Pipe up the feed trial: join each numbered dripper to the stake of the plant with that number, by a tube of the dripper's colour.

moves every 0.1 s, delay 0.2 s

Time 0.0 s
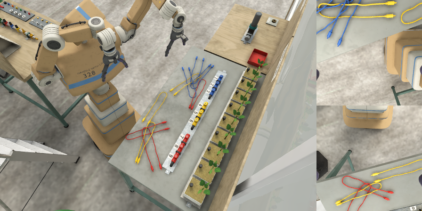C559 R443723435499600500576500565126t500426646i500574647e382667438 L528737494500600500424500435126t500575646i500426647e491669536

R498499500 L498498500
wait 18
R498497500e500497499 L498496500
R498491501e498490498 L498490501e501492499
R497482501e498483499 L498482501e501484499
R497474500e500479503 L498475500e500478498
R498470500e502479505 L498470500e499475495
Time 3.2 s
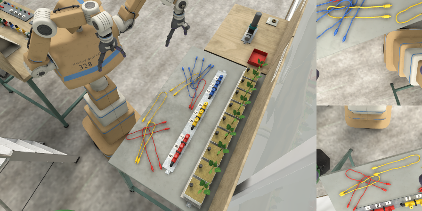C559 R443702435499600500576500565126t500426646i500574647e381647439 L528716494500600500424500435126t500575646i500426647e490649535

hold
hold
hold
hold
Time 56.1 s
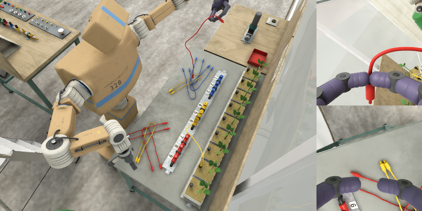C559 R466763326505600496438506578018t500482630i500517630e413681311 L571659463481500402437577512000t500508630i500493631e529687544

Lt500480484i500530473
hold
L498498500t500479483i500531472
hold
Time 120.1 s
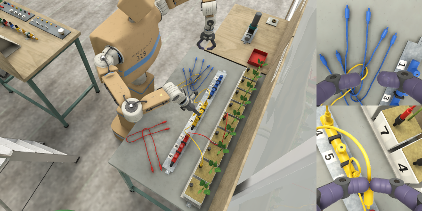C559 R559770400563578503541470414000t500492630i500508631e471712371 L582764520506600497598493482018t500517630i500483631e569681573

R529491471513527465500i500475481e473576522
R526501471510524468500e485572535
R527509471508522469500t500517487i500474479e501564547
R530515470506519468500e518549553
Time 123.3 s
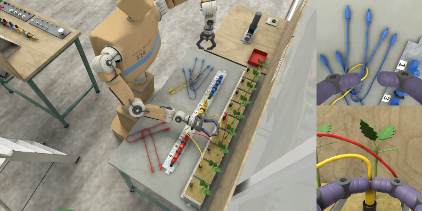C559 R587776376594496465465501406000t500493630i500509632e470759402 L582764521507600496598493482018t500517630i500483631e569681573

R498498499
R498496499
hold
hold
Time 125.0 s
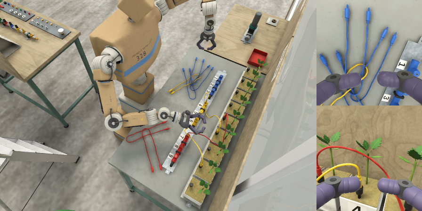C559 R563760375597518481481499402019t500482630i500517630e442751377 L582764520507600497598493482018t500517630i500483631e569681573

R459495509467471520500
R467503508460467516500
R472507507458465512500e494471492
R476510506458463509500
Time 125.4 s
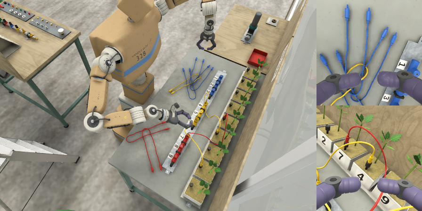C559 R544755380591542504521465409018t500482630i500517630e426729364 L582764520507600497598493482018t500517630i500483631e569681573

R478511506459462508500
R478513506459460508500
R480514507461460508500
R481515507462459508500
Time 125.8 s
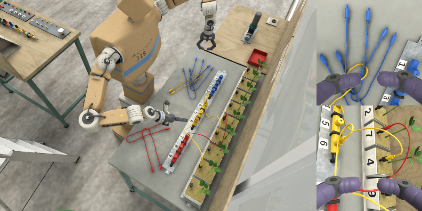C559 R534760382578559519562430465018t500482630i500517630e424719361 L582764520507600497598493482018t500517630i500483631e569681573

R481516507463459508500
R481517508464457510500
R483518508466457512500e538490500
R484520509469455514500e542479501
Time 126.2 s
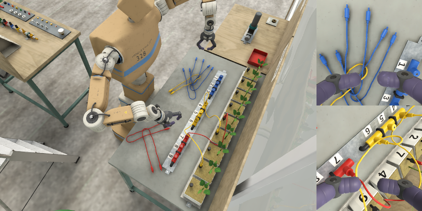C559 R525767385559578522567438542018t500482630i500517630e430716360 L582764520507600497598493482018t500517630i500483631e569681573

R484521509472454515500e545470504
R483524508475453517500e548465508
R483527508478453517500e551465514 Le500500499
R484533506483456518500e550475517
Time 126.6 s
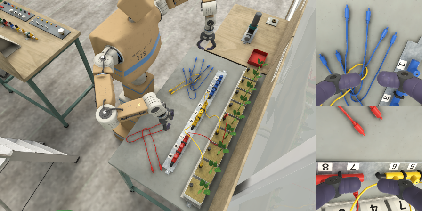C559 R518777388530594514529477593018t500482630i500517630e445709360 L582764520507600497598493482018t500517630i500483631e569680573

R486534504487461516500e547489521
R490530503493475511500
R494522502497488506500
R497512501
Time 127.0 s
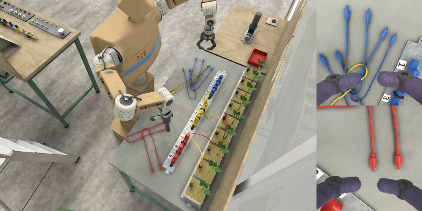C559 R512790390502600502473499596018t500482630i500517630e464698367 L582764520507600497598493482018t500517630i500483631e569680573

hold
hold
hold
hold
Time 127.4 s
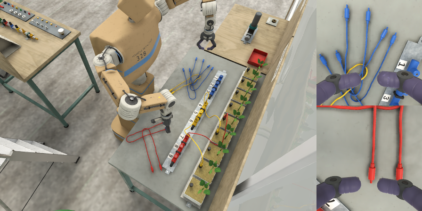C559 R511795390499600500468499595018t500482630i500517630e469701369 L582764520507600497598493482018t500517630i500483631e569680573

hold
R499499501
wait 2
R499504501
R498512502
R498524502499501499500
R498531502
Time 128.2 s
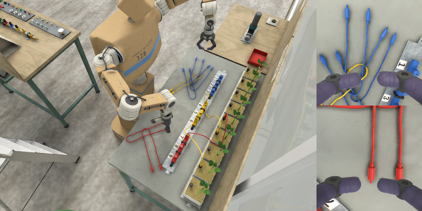C559 R511796390499600500468499595018t500482630i500517630e469702369 L582764520507600497598493482018t500517630i500483631e569680573

R499528502
R498519501
R498511500
R499507500
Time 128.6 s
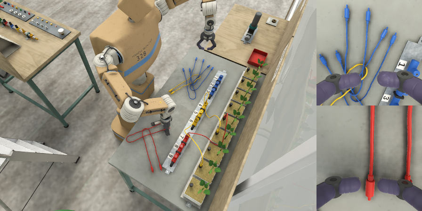C559 R511807391500600500469500595018t500482630i500517630e470709370 L582764520507600497598493482018t500517630i500483631e569680573

hold
R499501501
R499499501
hold
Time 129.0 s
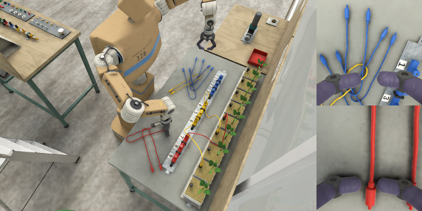C559 R511811391500600500469500595018t500482630i500517630e471711370 L582764520507600497598493482018t500517630i500483631e569680573

Rt500504500i500496500
hold
R499498500t500504500i500496500
Rt500503500i500496500
Rt500503500i500496500
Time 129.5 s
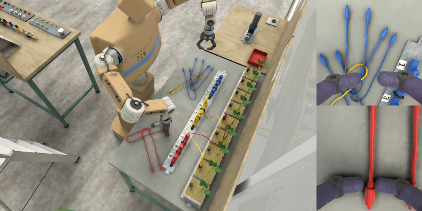C559 R511811391500600500469500595011t500486630i500514630e471711370 L582764520507600497598493482018t500517630i500483631e569680573

Rt500503500i500496500
Rt500504500i500496500
Rt500499500i500499500
Rt500507494i500487491
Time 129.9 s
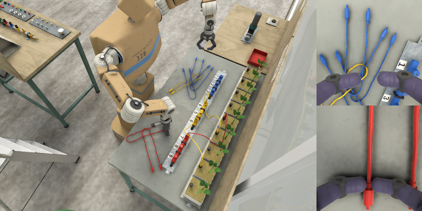C559 R511811391500600500469500595005t500489630i500510630e471711370 L582764520507600497598493482018t500517630i500483631e569680573

Rt500517487i500473479
Rt500524480i500467468
Rt500522483i500470473
Rt500518487i500473478
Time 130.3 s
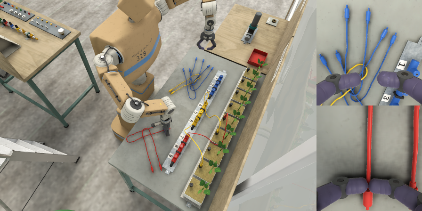C559 R511811391500600500469500595000t500491628i500507628e471711370 L582764520507600497598493482018t500517630i500483631e569680573

Rt500515490i500476483
Rt500512493i500480487
R499497501t500510494i500483490
R499495501t500508496i500487493
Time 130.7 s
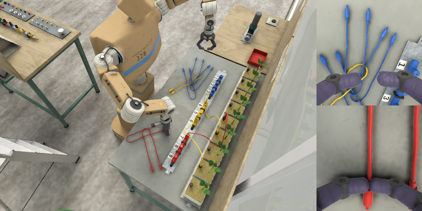C559 R511811391500600500469500595000t500492629i500507629e471711370 L582764520507600497598493482018t500517630i500483631e569680573

R499490500500501499500t500506497i500490495
R498482499501503498500t500505497i500492495
R497466498505509495500t500506497i500491495
R496452497510517491500t500506496i500490494
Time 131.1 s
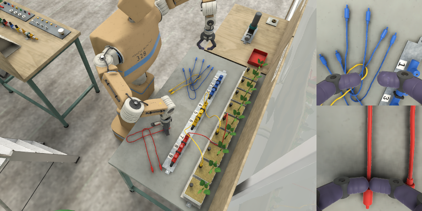C559 R511808391501600500470501595000t500491630i500507631e470710370 L582764520507600497598493482018t500517630i500483631e569680573

R495446494516527487500t500507496i500489494e443479477
R494446493522534485500i500488493
R494450492528537486500t500508495i500488492
R494454492532538487500i500487492
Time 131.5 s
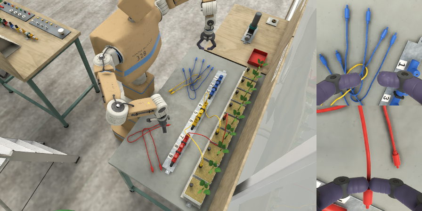C559 R510789390517598513497487599000t500491630i500507631e455703363 L582764520506600497598493482018t500517630i500483631e569680573

R495454491536537489500t500509494i500486491
R495454492538534491500t500510494i500485490
R495450492539530494500
R495447493538526496500t500511493i500484489
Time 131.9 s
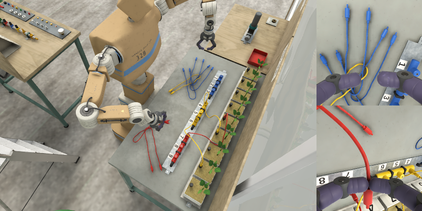C559 R509770387546580538539444573000t500491630i500507631e426703359 L582764520507600497598493482018t500517630i500483631e569680573

R496442493537522498500i500483489
R496439493535518499500t500511492i500482488
R496436494532514501500
R497436495527510502500t500513491i500481486
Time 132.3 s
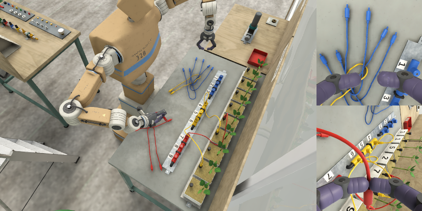C559 R508747384566554553553417518000t500491630i500507631e408704363 L582764520507600497598493482018t500517630i500483631e569680573

R498433496522508502500
R498434498517506501500i500479485
R498432499514504501500
R498433499512503501500t500514490i500478484
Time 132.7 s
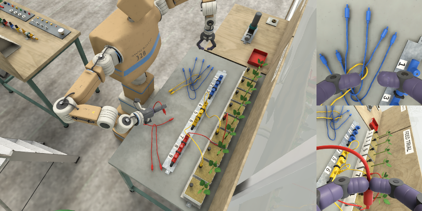C559 R507721382572537558556419481000t500491630i500507631e402702366 L582764520507600497598493482018t500517630i500483631e569680573

R499433499509502501500
R500432500507501500500t500515489i500477482
R500433501505501500500t500516489i500476482e525478494
R499434501504501500500t500516488i500476481e526470497
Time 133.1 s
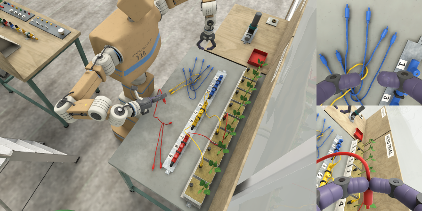C559 R507694380574529560556424467000t500491630i500507631e405699364 L582764520507600497598493482018t500517630i500483631e569680573

R499436501t500514490i500479484
R499442502501500500500t500515489i500477482
R499457503t500517487i500474479
R499471503t500518486i500473478e509475507
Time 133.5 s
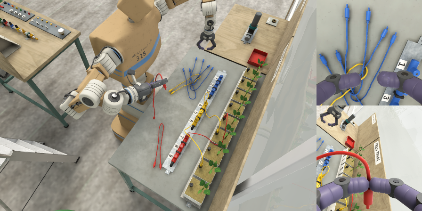C559 R507670380575526561556426463000t500491630i500507631e416688363 L582764520507600497598493482018t500517630i500483631e569680573

R500486502
Rt500515489i500477483
R499499500t500514490i500478484
hold
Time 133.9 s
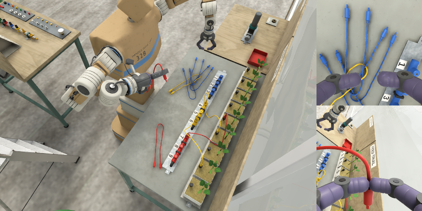C559 R507658381575526561557426463000t500492630i500507631e420676365 L582764520507600497598493482018t500517630i500483631e569680573

hold
hold
hold
R499499503
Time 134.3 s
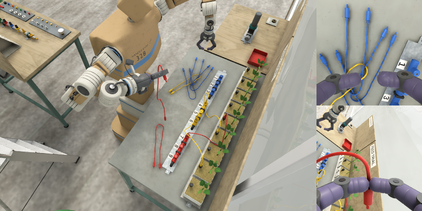C559 R507658380575526561556426463000t500491630i500507631e420676365 L582764520507600497598493482018t500517630i500483631e569680573

R500499503
hold
hold
hold
